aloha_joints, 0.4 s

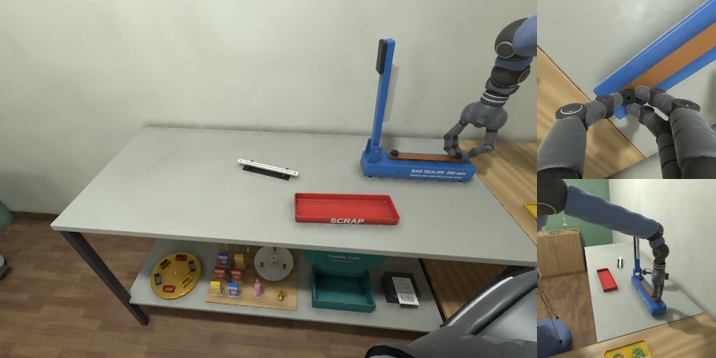R joints -5 118 -26 87 -60 29 70, 495 -932 99, 0 0 -100, 94 34 0, 11, tips 0 -18 176, 15 22 178, -15 11 178. Torso joints 565. Camera 130 -46 590, 69 -32 -65, -42 -91 -1
[-0.082, 2.059, -0.448, 1.516, -1.053, 0.502, 1.219, 0.07, 0.000, -0.018, 0.176, 0.015, 0.022, 0.178, -0.015, 0.011, 0.178, 0.565]

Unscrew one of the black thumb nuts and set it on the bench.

[-0.174, 2.169, -0.532, 1.546, -0.839, 0.598, 0.429, 0.00, 0.000, -0.007, 0.172, 0.015, 0.014, 0.175, -0.015, 0.003, 0.175, 0.565]
